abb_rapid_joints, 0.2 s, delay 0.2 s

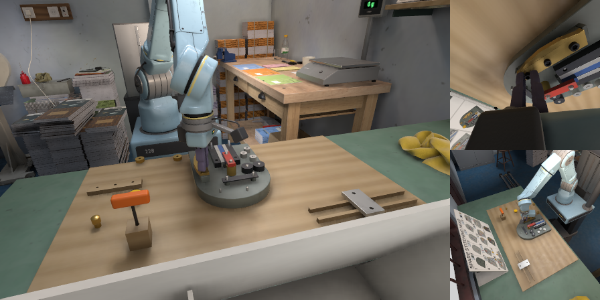R joints -25 34 -19 109 5 46 102, 534 97 75, 0 0 -100, -89 46 0, 9. Torso joints 506. Camera 1021 46 349, -88 19 -44, 23 97 -4
MoveAbsJ [-25.3,34.0,-18.8,108.8,4.6,46.2,101.7], vmax, fine, tool0;
g_MoveTo 8.5;
Set_torso [505.7];

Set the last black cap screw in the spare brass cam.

MoveAbsJ [-30.4,35.3,-26.1,109.0,10.6,47.8,124.3], vmax, fine, tool0;
g_MoveTo 0.0;
